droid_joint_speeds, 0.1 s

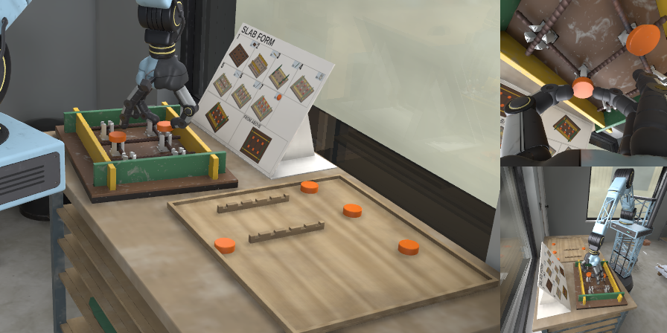R joints -22 49 2 94 -4 30 -85, 751 293 885, 11 4 -99, -35 94 0, 31, tips 0 -29 158, 30 94 176, 0 25 160, -30 96 176. Torso joints 571. Camera -492 -1059 1556, 70 60 -39, 67 -74 6

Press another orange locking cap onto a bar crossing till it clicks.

[0.01, 0.03, 0.00, -0.01, 0.00, -0.02, 0.00, 0.89, 0.000, 0.000, 0.000, 0.000, 0.000, 0.000, 0.000, 0.000, 0.000, 0.000, 0.000, 0.000, 0.000]
